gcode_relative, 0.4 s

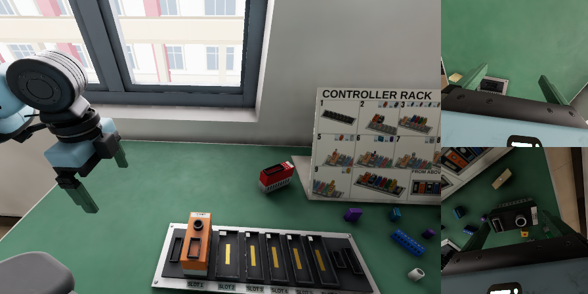R 640 -392 79, 0 0 -100, 11 -99 0, 110. L 365 359 143, 1 -1 -100, 93 36 0, 110. Base. Camera 220 36 435, 73 34 -60, 42 -91 0

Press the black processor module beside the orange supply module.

T1 G91 G1 X0.2 Y-0.3 Z-13.0
